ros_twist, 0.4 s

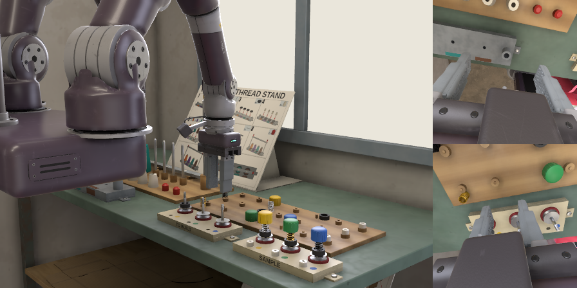R 433 -11 80, -1 1 -100, 0 -100 -1, 38. L 396 311 189, 0 0 -100, 0 -100 0, 94. Base. Camera -360 -944 385, 63 75 -17, 76 -65 -1

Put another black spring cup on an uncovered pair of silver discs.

right_twist: {linear: {x: 0.145, y: -0.124, z: -0.031}, angular: {x: 0.00, y: 0.00, z: 0.00}}
right_gripper: {position: 0.038}
left_twist: {linear: {x: 0.000, y: -0.001, z: 0.000}, angular: {x: 0.00, y: 0.00, z: 0.00}}
left_gripper: {position: 0.094}
cmd_vel: {linear: {x: 0.000, y: 0.000}, angular: {z: 0.000}}
